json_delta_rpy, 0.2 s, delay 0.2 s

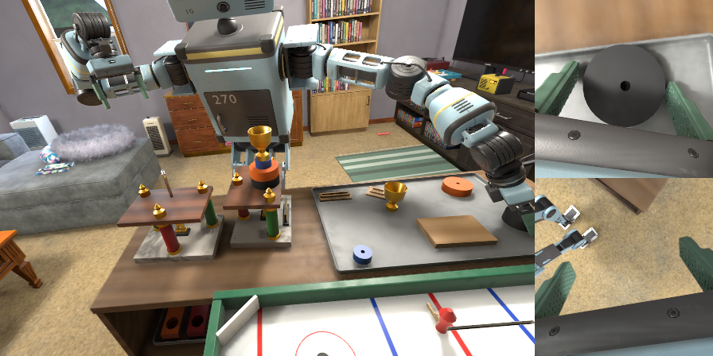R 361 -266 1140, 12 23 -97, 88 -47 0, 110. L 413 835 822, 4 53 -85, 100 -9 0, 90. Base. Camera 1039 363 1301, -82 -25 -52, -23 97 -10

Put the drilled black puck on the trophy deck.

{"left": {"position": {"x": 0.2, "y": -0.1, "z": -1.3}, "grip": 0.63}}
